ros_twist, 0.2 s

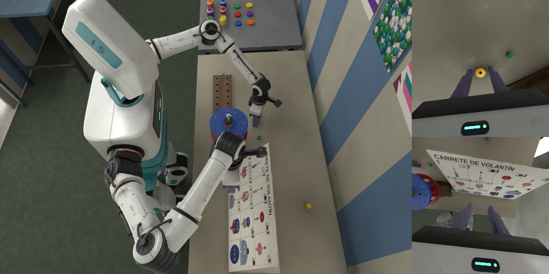R 379 -249 315, 0 0 -100, -8 -100 0, 48. L 536 168 15, 0 0 -100, -42 -91 0, 48. Base. Camera 358 -588 1226, -5 49 -87, 100 -4 -8

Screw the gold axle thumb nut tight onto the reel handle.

right_twist: {linear: {x: 0.000, y: 0.000, z: 0.000}, angular: {x: 0.00, y: 0.00, z: 0.00}}
right_gripper: {position: 0.048}
left_twist: {linear: {x: 0.000, y: 0.000, z: 0.000}, angular: {x: 0.00, y: 0.00, z: 0.00}}
left_gripper: {position: 0.017}
cmd_vel: {linear: {x: 0.000, y: 0.000}, angular: {z: 0.00}}
